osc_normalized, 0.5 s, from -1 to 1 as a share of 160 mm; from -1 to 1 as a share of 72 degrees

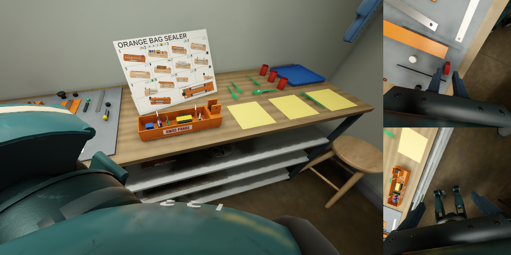R 412 -66 384, 0 0 -100, 0 -100 0, 110. L -103 714 70, 0 0 -100, -51 -86 0, 26. Base. Head 34 46. Camera 96 45 434, 57 39 -72, 57 -82 0

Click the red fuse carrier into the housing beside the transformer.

[0.000, 0.000, 0.000, 0.000, 0.000, 0.000, -1.00, 0.000, -0.002, -0.166, 0.000, 0.000, 0.007, 0.53, 0.000, 0.000, 0.000, 0.000, 0.000]
